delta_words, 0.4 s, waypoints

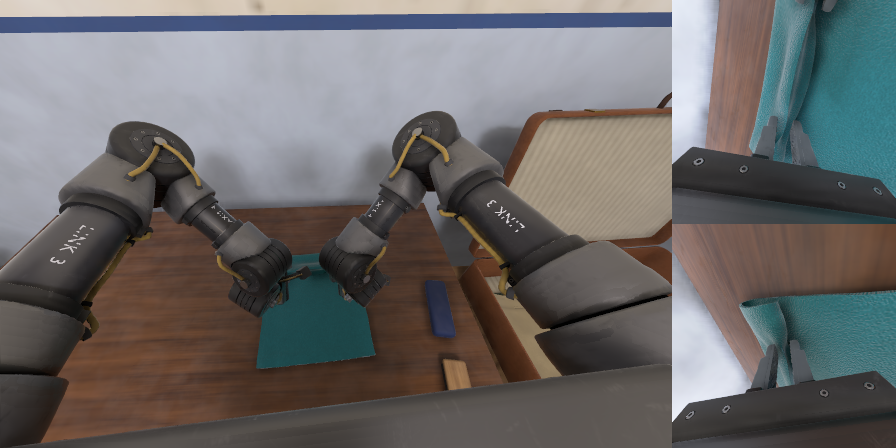R 9 578 337, -22 76 61, 7 63 -77, 19. L -139 579 322, 9 76 64, 8 63 -77, 20. Base. Head -6 49. Camera 730, 0 75 66, 100 0 0

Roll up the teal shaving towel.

R left 1 near 7 tipnear 9 tipright 1 open 8 L right 1 near 7 tipnear 9 tipright 1 open 7 B500500500
